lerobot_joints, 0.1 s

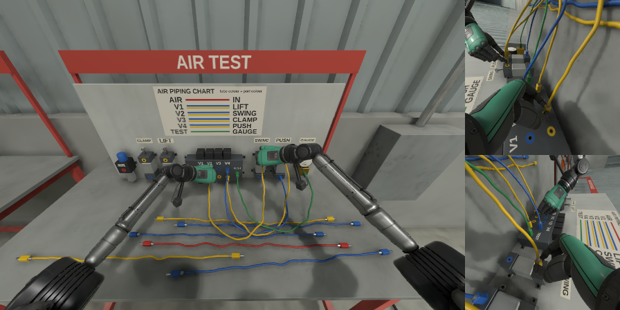R joints 47 32 -36 86 64 -52 -80, 649 -132 1008, 75 -4 -67, 4 100 -1, 1, tips 21 36 124, 16 58 125, 7 45 62, -10 43 55, -22 42 51. L joints 40 20 -30 75 61 -51 -92, 649 101 913, 70 0 -71, -1 100 -1, 4, tips 15 -33 124, 16 -58 125, 7 -45 63, -10 -43 56, -22 -42 51. Torso joints 318. Base. Head 0 30. Camera 115 0 1394, 84 0 -54, 0 -100 0
{"right_j1.pos": 46.9, "right_j2.pos": 32.4, "right_j3.pos": -35.5, "right_j4.pos": 86.4, "right_j5.pos": 64.0, "right_j6.pos": -51.9, "right_j7.pos": -79.9, "right_grip.pos": 1, "right_thumb_x.pos": 20.7, "right_thumb_y.pos": 35.6, "right_thumb_z.pos": 124.1, "right_index_x.pos": 15.8, "right_index_y.pos": 58.2, "right_index_z.pos": 125.1, "right_middle_x.pos": 6.9, "right_middle_y.pos": 45.2, "right_middle_z.pos": 62.4, "right_ring_x.pos": -10.4, "right_ring_y.pos": 43.3, "right_ring_z.pos": 55.5, "right_little_x.pos": -22.0, "right_little_y.pos": 41.9, "right_little_z.pos": 51.0, "left_j1.pos": 39.7, "left_j2.pos": 20.5, "left_j3.pos": -29.6, "left_j4.pos": 75.0, "left_j5.pos": 60.7, "left_j6.pos": -50.6, "left_j7.pos": -91.7, "left_grip.pos": 4, "left_thumb_x.pos": 15.5, "left_thumb_y.pos": -32.9, "left_thumb_z.pos": 123.9, "left_index_x.pos": 15.9, "left_index_y.pos": -57.6, "left_index_z.pos": 125.0, "left_middle_x.pos": 6.7, "left_middle_y.pos": -45.3, "left_middle_z.pos": 62.9, "left_ring_x.pos": -10.0, "left_ring_y.pos": -42.7, "left_ring_z.pos": 55.8, "left_little_x.pos": -21.8, "left_little_y.pos": -41.8, "left_little_z.pos": 50.6, "t1.pos": 317.5, "forward.pos": 0.0, "left.pos": 0.0, "turn_left.pos": 0.0, "pan.pos": -0.1, "tilt.pos": 29.8}

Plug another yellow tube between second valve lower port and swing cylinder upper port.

{"right_j1.pos": 48.0, "right_j2.pos": 31.3, "right_j3.pos": -35.8, "right_j4.pos": 84.1, "right_j5.pos": 64.3, "right_j6.pos": -51.6, "right_j7.pos": -81.1, "right_grip.pos": 0, "right_thumb_x.pos": 19.1, "right_thumb_y.pos": 54.3, "right_thumb_z.pos": 117.2, "right_index_x.pos": 19.6, "right_index_y.pos": 40.2, "right_index_z.pos": 117.4, "right_middle_x.pos": 6.9, "right_middle_y.pos": 45.3, "right_middle_z.pos": 62.4, "right_ring_x.pos": -10.6, "right_ring_y.pos": 43.6, "right_ring_z.pos": 55.2, "right_little_x.pos": -21.4, "right_little_y.pos": 41.1, "right_little_z.pos": 51.2, "left_j1.pos": 41.0, "left_j2.pos": 19.6, "left_j3.pos": -29.7, "left_j4.pos": 72.6, "left_j5.pos": 61.2, "left_j6.pos": -50.4, "left_j7.pos": -93.0, "left_grip.pos": 0, "left_thumb_x.pos": 15.5, "left_thumb_y.pos": -42.9, "left_thumb_z.pos": 120.9, "left_index_x.pos": 16.8, "left_index_y.pos": -49.7, "left_index_z.pos": 122.3, "left_middle_x.pos": 6.7, "left_middle_y.pos": -45.3, "left_middle_z.pos": 62.8, "left_ring_x.pos": -10.1, "left_ring_y.pos": -43.0, "left_ring_z.pos": 55.8, "left_little_x.pos": -21.5, "left_little_y.pos": -41.8, "left_little_z.pos": 50.5, "t1.pos": 317.5, "forward.pos": -0.2, "left.pos": 0.0, "turn_left.pos": 0.0, "pan.pos": 0.1, "tilt.pos": 29.7}
